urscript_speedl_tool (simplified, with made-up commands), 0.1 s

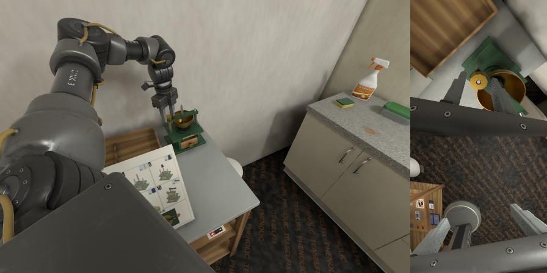R 584 354 19, 0 100 0, 74 0 -67, 110. L -163 511 659, 0 100 0, 51 0 86, 43. Base. Head 42 44. Camera 1519, 0 70 72, 100 0 0

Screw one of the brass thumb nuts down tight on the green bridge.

right: speedl(in_tool([0.000, 0.000, 0.000, 0.00, 0.00, 0.00]), a=5)
right: rq_move(0)
left: speedl(in_tool([0.000, 0.000, 0.000, 0.00, 0.00, 0.00]), a=5)
left: rq_move(155)
set_base([0.000, 0.000, 0.00])
set_head([0.00, 0.00])
